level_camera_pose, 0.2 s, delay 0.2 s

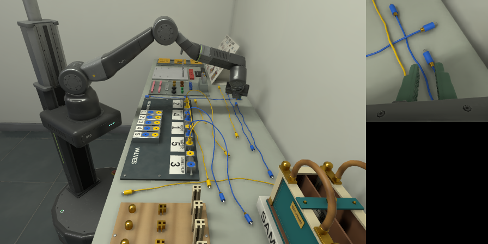R 314 498 1082, 24 72 65, 94 0 -34, 21. Camera 570, 2 53 85, 100 -4 0
R578624520524572565594500466021

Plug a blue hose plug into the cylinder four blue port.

R580629523524571566594501466026
